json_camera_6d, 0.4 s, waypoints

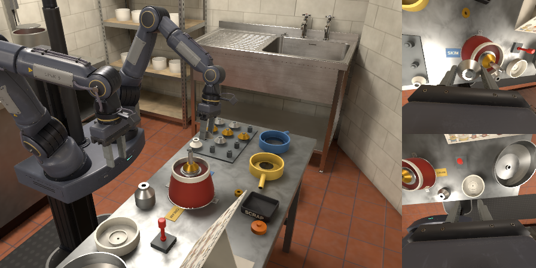R -236 67 939, 1 87 50, -46 45 -77, 40. L 20 2 1266, -12 96 26, -44 18 -88, 57. Base. Camera 839, -1 -87 -50
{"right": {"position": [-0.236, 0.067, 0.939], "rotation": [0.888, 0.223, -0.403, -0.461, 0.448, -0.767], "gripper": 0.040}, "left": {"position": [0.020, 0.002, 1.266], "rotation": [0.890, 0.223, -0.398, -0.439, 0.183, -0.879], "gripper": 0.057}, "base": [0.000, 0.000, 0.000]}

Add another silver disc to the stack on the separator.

{"right": {"position": [-0.236, 0.067, 0.939], "rotation": [0.884, 0.227, -0.409, -0.468, 0.442, -0.765], "gripper": 0.040}, "left": {"position": [-0.035, 0.036, 1.187], "rotation": [0.889, 0.222, -0.400, -0.433, 0.125, -0.893], "gripper": 0.053}, "base": [0.000, 0.000, 0.000]}
